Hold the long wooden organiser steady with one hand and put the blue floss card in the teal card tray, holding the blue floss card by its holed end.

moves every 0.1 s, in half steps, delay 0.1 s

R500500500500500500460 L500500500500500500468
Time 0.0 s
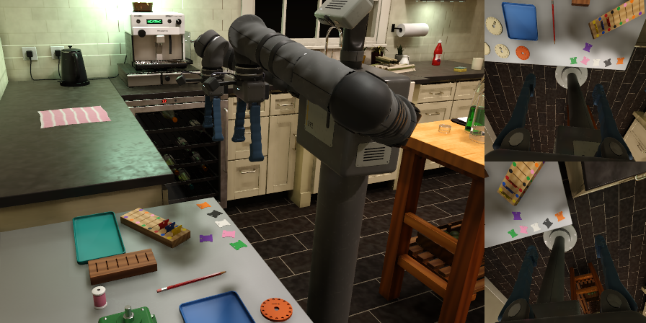C522 R480604565500600500472500596124e475549648 L505590490500600500472500596124e548542421

R494506487498496502460 L488512504503506504500
R485516466493490505460 L471528507505516507500
R472532436487480510500 L445554513508530513500
R462546411482472517460 L424574520511542521500
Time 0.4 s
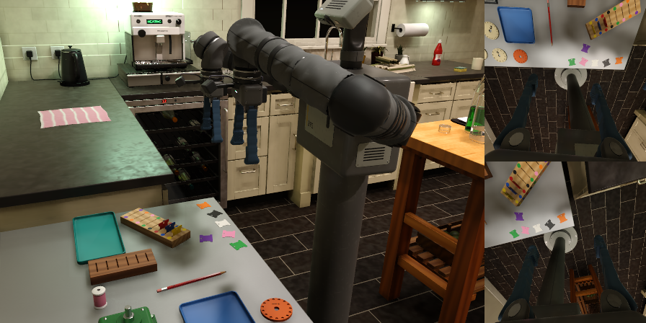C522 R479606562499600498469501595110e475550647 L502593490498600502477498597103e548544420

R455556394481468521460 L413590524514550526500
R452560388479466523460 L407598525512552528500
R452562386479464523460 L409600524511552531500
R453566390478464526460 L409602528509554533500
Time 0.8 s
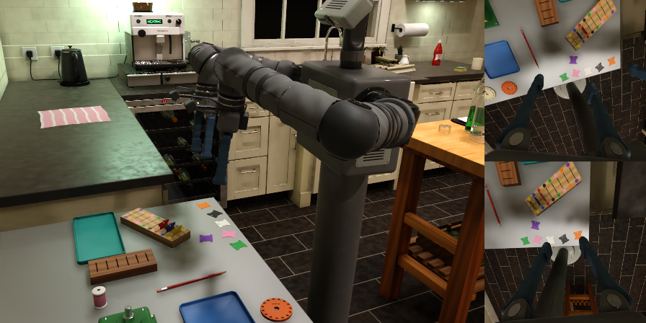C522 R471615544489598486451506587047e470555638 L487608494486598511506490599092e544554419

R453572392480464527467 L413604528507554535500
R454578396480466529500 L417608527506552538500
R454584402483466531500 L421610526504550540500e499566496
R458592409483466531500 L427614527502550540500e498524500
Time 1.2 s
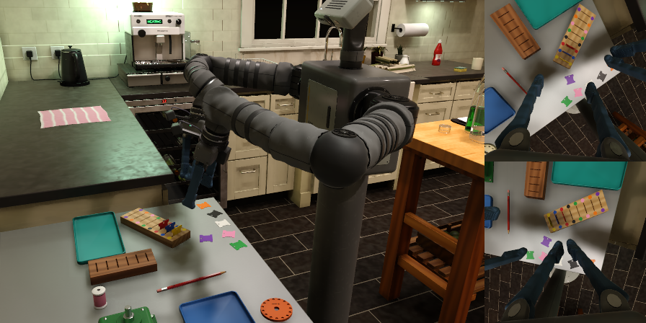C522 R463628526478594473433506574008e467564628 L472626499473594522539490592092e542567419

R464590427484472527500 L441606523501542534500e493500505
R471582446489480520500 L456592519502530526500e489502508
R481560467 L474566512502516516500
R489540481497496507500 L487542506
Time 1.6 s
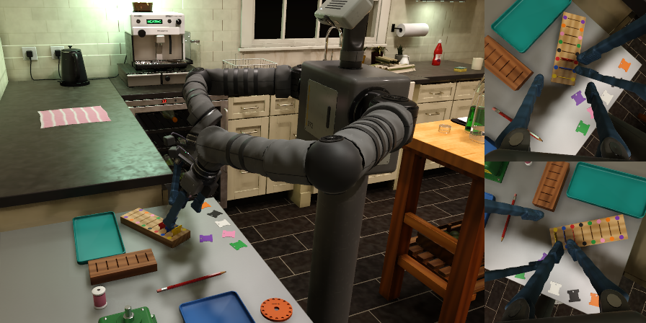C522 R457642514471588462422501562008e466575622 L462644503462588530560499580092e540570420

R495520493 L494522503
hold
hold
hold
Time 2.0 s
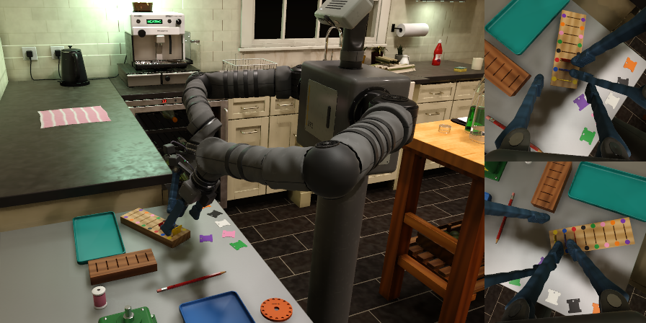C522 R456646512469587461421500562008e466578620 L461648503461586531561500579092e539573421

R500502500 L498504500
R495510497 L494524503
R493518493 L489546508
R491520491 L489556510e478518516
R493518491 L489552510e478506518
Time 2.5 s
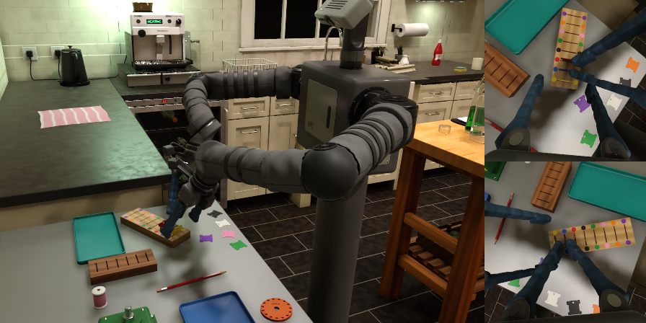C522 R455648512469587461421500562008e466579620 L460651504461587531561499579092e538575422

L493538505e484500513
R499508496 L494526503
hold
hold
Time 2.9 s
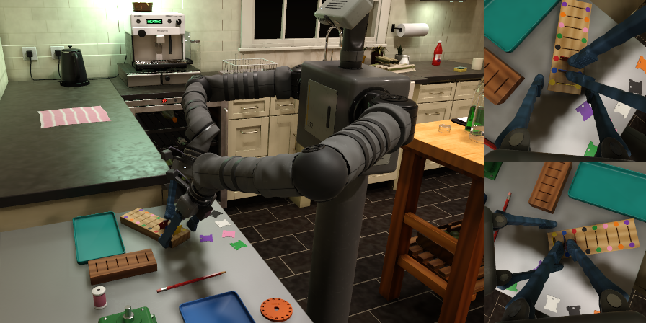C522 R454650511469587461421500562008e466581618 L459659505461587531561499579092e535576424

hold
hold
R497506496e502512500 L500500500498500500460
R495514495 L500500500498500500460
R493520491 L500500500500500500460
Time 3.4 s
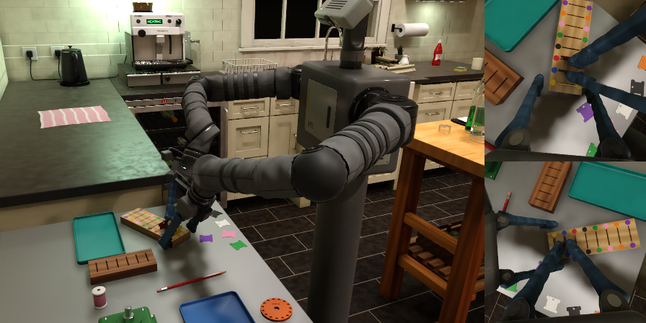C522 R454650511469587461421500562008e466581618 L459659505461587531561500579092e535576424

R493520491
R495518491 L500500500
R495514495 L500500500500500500460
R495508497 L500500500500500500490
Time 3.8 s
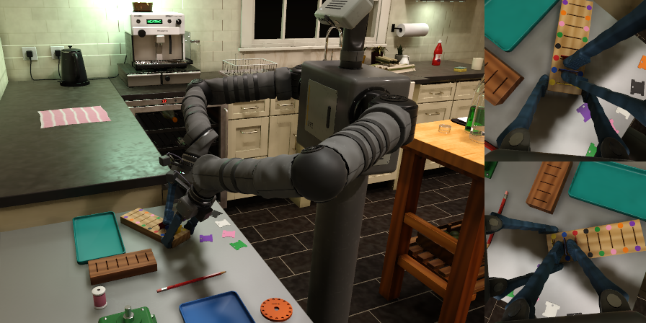C522 R453654509469587461421500562008e466584617 L459659505461587531561500579071e535576424

L500500500500500500490
L500500500500500500490
hold
hold
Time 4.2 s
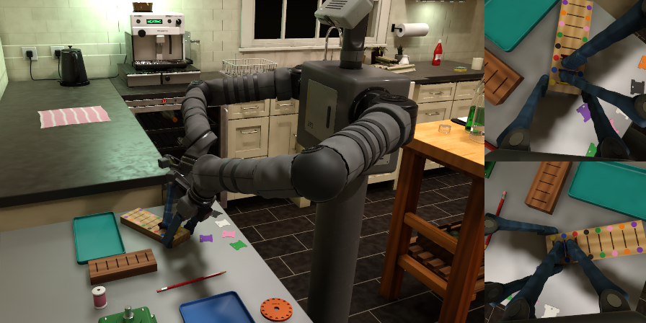C522 R453655509469587461421500562008e466585616 L459659505461587531561500579071e535576424

hold
hold
hold
R500500500500500500492
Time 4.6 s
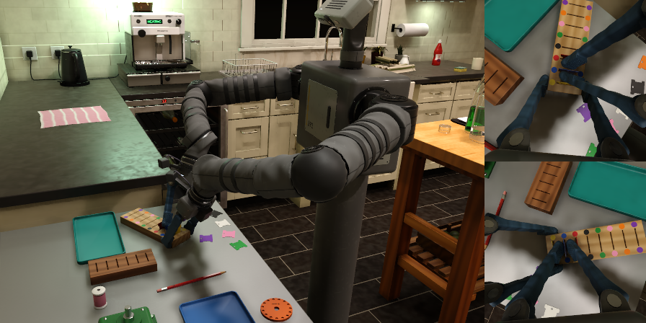C522 R453655509469587461421500562008e466585616 L459659505461587531561500579071e535576424

hold
hold
hold
hold
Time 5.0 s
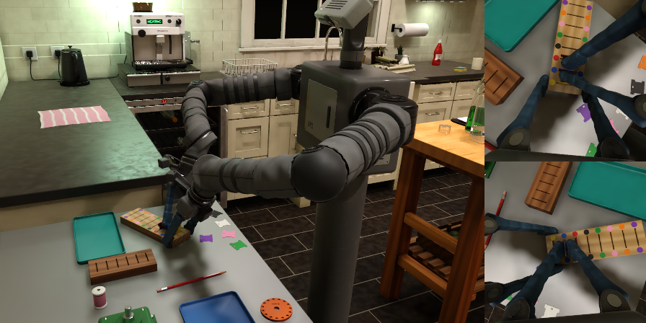C522 R453655509469587461421500562008e466585616 L459659505461587531561500579071e535576424

hold
R500496500
R500488500
R500476500
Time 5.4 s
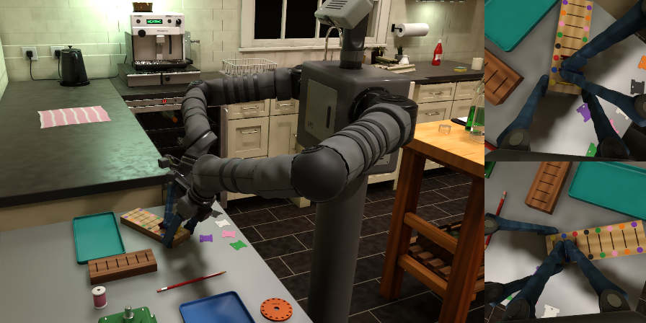C522 R453655509469587461421500562000e466585616 L459659505461587531561500579071e535576424

R500468500
R500462500
R500460500
R500464500
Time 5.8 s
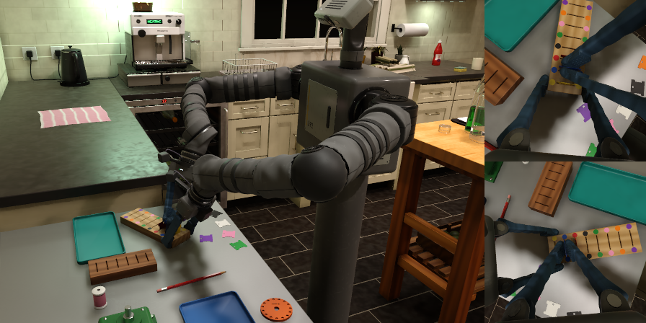C522 R453650509469587461421500562000e466582617 L459659505461587531561500579071e535576424

R500472500
R500484500
hold
R500496500
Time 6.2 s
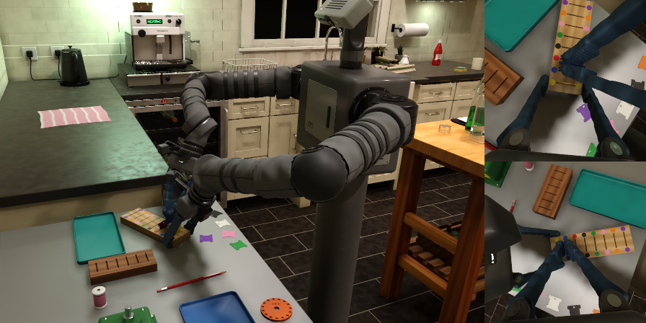C522 R453645509469587461421500562000e465578617 L459659505461587531561500579071e535576424

hold
hold
hold
R478490499493504497500
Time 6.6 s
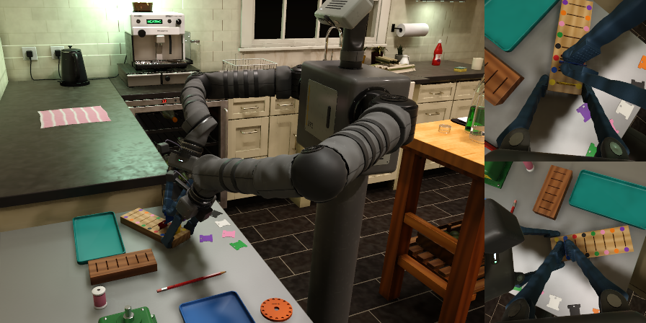C522 R453644509469587461421500562000e465578617 L459659505461587531561500579071e535576424

R453480499487510494500
R425476501478518487500
R415478499471524484500
R405484501467528483500
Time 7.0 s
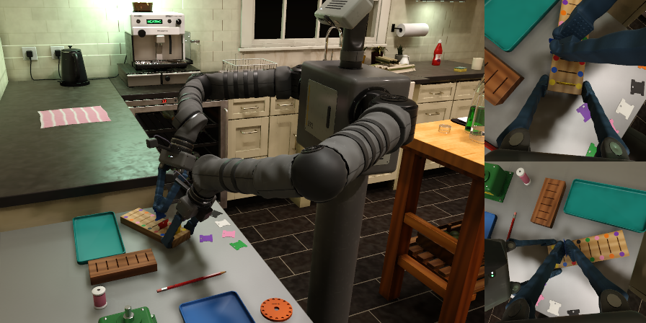C522 R445641508471585456426509566000e466579620 L459659505461587531561500579071e535576424

R403490501467528481500e511552529
R403498501466526479500
R403506501466526479500
R405514499466526479500
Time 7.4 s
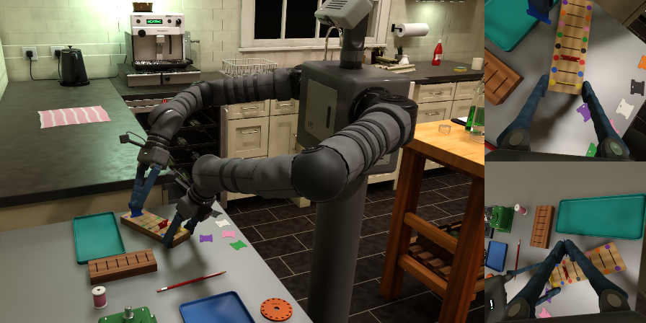C522 R428640508473579445440531574000e467587625 L459659505460587531561500579071e535576424

R407524500468526479500
R411536500468524477500
R419546500470524476500
R435554500472522478500
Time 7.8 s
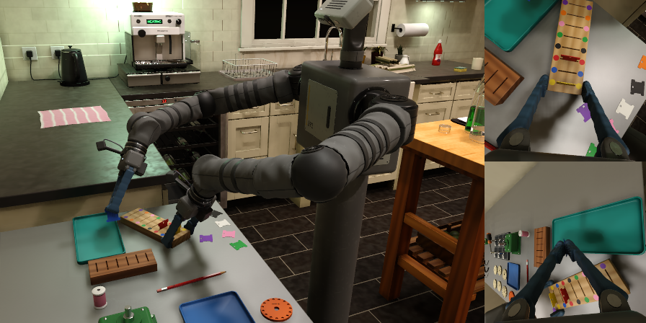C522 R412644508475571435457552574000e469596624 L459659505460587531561500579071e535576424

R451556499475518480500
R469554499482512487500
R480546499
R490534498496504499500
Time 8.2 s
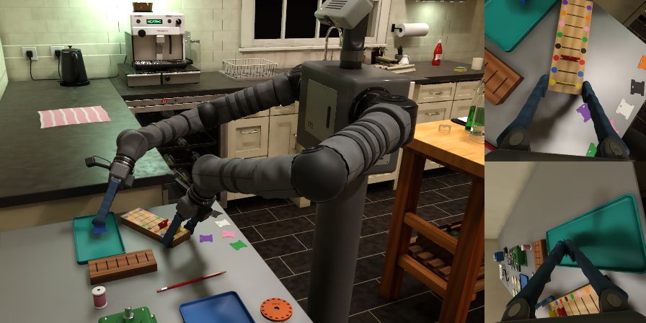C522 R404653508476565428471566569000e472605620 L459659505460587531561500579071e535576424

R496524499
hold
hold
hold
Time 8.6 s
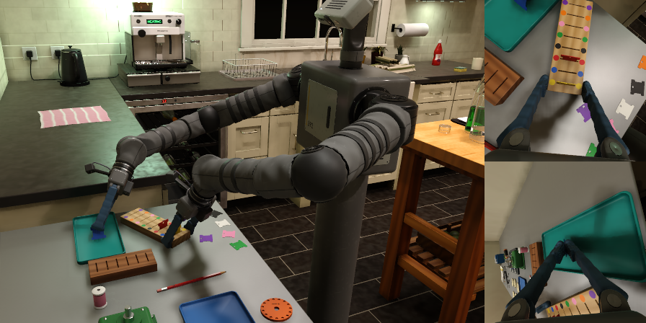C522 R403657508475564427472567569000e473608619 L459659505460586531561500579071e535576424

hold
R500500500500500500510
R500500500500500500503
R499500504
R496498511
R493496519
R492492524
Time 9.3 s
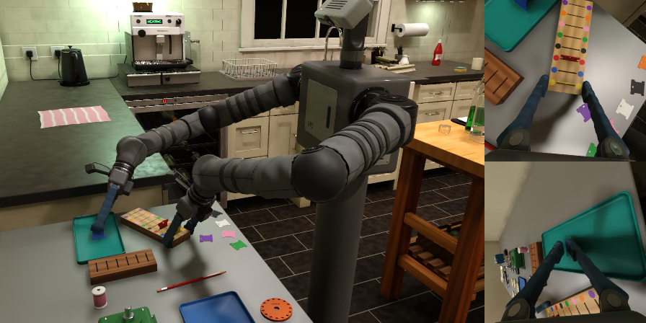C522 R403657509475564427472567569008e473608619 L459659505460586531561500579071e535576424

R490478526
R490456524
R491448520
hold
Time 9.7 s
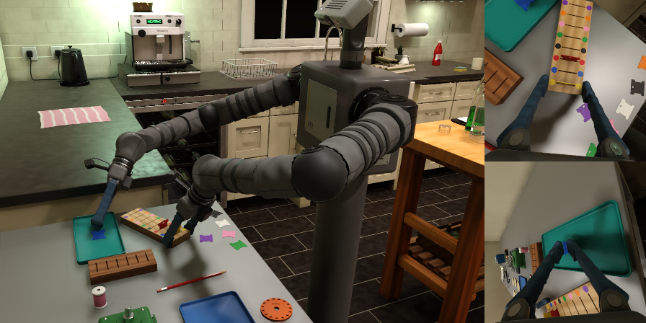C522 R401654513475564427472567569008e472606623 L459659505460586531561500579071e535576424

R499486504
R500498500
hold
hold
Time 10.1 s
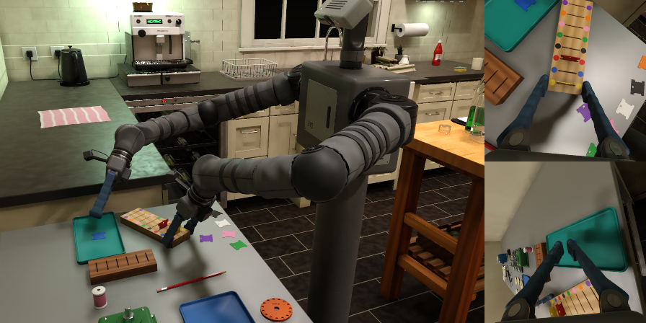C522 R400649514475564427472567569008e472604624 L459659505460586531561500579071e535576424

R497470507500500500540 L500500500500500500521
R496442511500500500540
R494418513500500500540
R496420511502500500540
R497432509500500500540
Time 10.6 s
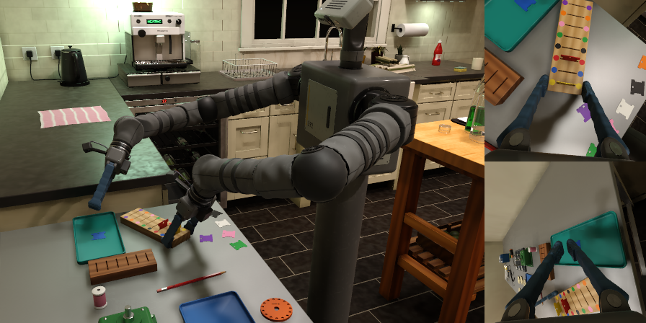C522 R400642516475564427472567569008e471600626 L459659505460586531561500579071e535576424

R497446509500500500540
R499464506500500498527
R498474502 L500498500
L502488498
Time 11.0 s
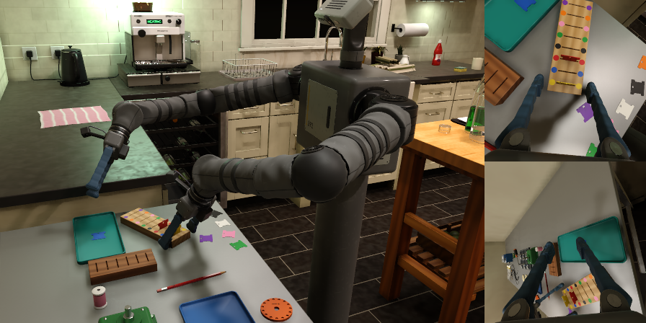C522 R399631517475564428472567569048e469594628 L459659505460586531561500579092e535576424

L506470497
L511440492
L518414487
L520400485
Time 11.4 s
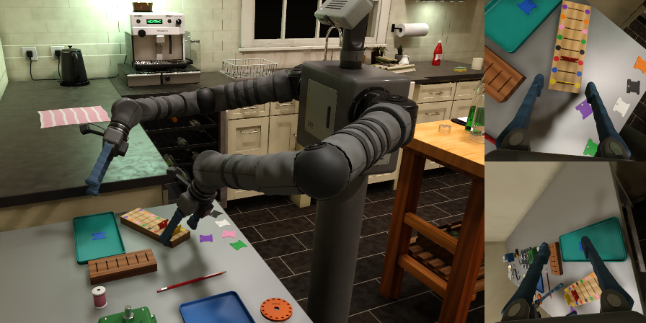C522 R399630517475564428473567569070e469593628 L459655505460586531561500579092e536574423

L520406485
R500500500 L513436490
L505468495
L502492500
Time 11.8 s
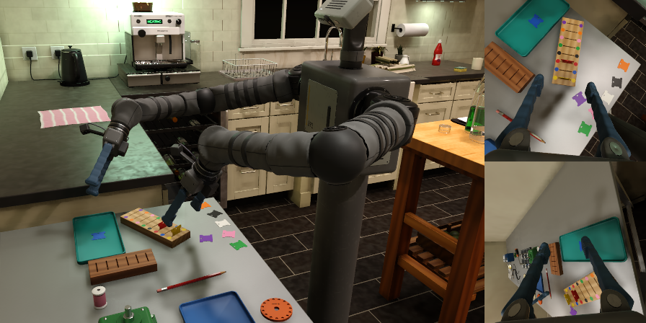C522 R399630517475564428473567569070e469593628 L463639502460586531561500579092e542565420

hold
hold
hold
hold
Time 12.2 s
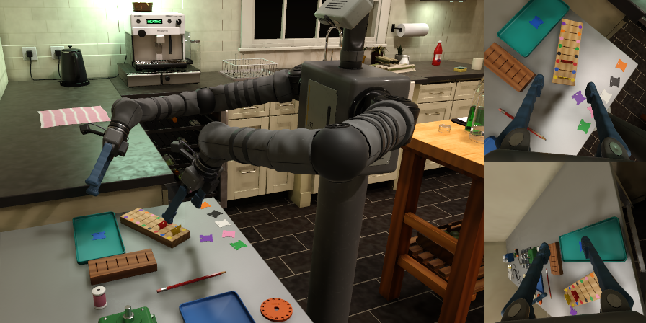C522 R399630517475564428473567569070e469593628 L463638502460586531561500579092e542564419

hold
hold
hold
hold
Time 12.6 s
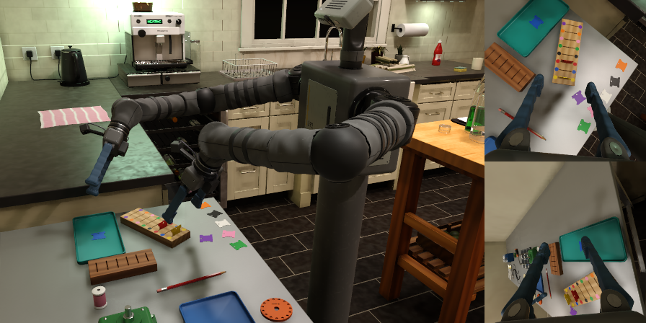C522 R399630517475564428473567569070e469593628 L463638502460586531561500579092e542564419

hold
hold
hold
hold
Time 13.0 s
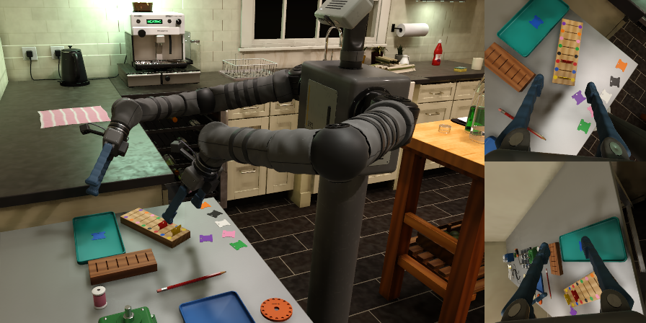C522 R399630517475564428473567569070e469593628 L463638502460586531561500579092e542564420

done
